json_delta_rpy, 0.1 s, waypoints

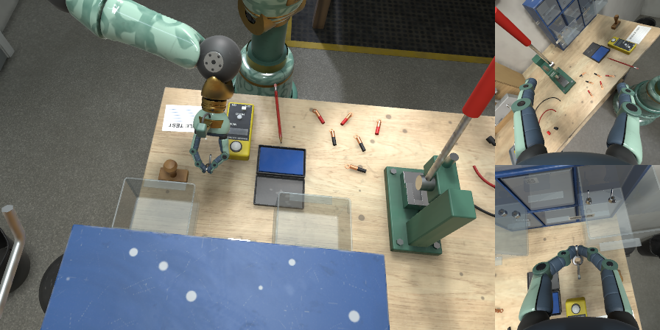R 311 -426 219, 41 -50 -76, -76 -64 1, 0, tips 0 -5 96, 0 3 96. L 333 98 374, 20 -80 -56, -92 3 -38, 83, tips 0 50 96, 0 -49 97. Camera 557 -563 775, -33 31 -89, 64 77 3

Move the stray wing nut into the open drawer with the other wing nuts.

{"right": {"position": {"x": 1.9, "y": -33.5, "z": 20.3}, "rotation": {"roll": -1.2, "pitch": -1.6, "yaw": -9.0}, "thumb": {"thumb_x": 0.0, "thumb_y": 14.1, "thumb_z": -8.2}, "index": {"index_x": 0.0, "index_y": -20.2, "index_z": -13.5}}, "left": {"position": {"x": -0.1, "y": -0.2, "z": -0.4}}}
